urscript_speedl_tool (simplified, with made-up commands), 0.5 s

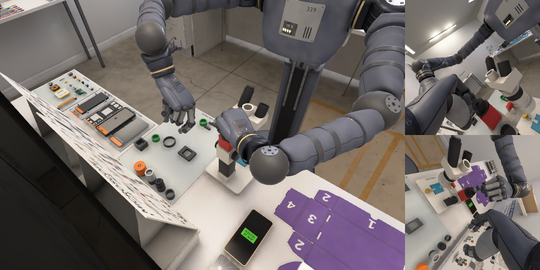R -101 474 460, -32 93 -17, 85 20 -49, 38, tips 15 20 124, 23 73 126, 7 73 126, -10 41 66, -21 39 60. L 46 489 445, -26 82 52, 22 57 -79, 0, tips 21 -44 80, 18 -48 124, 6 -44 74, -10 -40 66, -22 -39 60. Base. Camera 754, -4 75 66, 100 5 0

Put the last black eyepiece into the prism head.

right: speedl(in_tool([-0.074, -0.041, 0.213, 0.02, 0.18, 0.85]), a=5)
right: rq_move(154)
right: set_thumb([0.000, 0.000, 0.000])
right: set_index([0.000, 0.000, 0.000])
right: set_middle([0.000, 0.000, 0.000])
right: set_ring([0.000, 0.000, 0.000])
right: set_little([0.000, 0.000, 0.000])
left: speedl(in_tool([0.000, 0.000, 0.000, 0.00, 0.00, 0.00]), a=5)
left: rq_move(255)
left: set_thumb([0.000, 0.000, 0.000])
left: set_index([0.000, 0.000, 0.000])
left: set_middle([0.000, 0.000, 0.000])
left: set_ring([0.000, 0.000, 0.000])
left: set_little([0.000, 0.000, 0.000])
set_base([0.000, 0.000, 0.000])
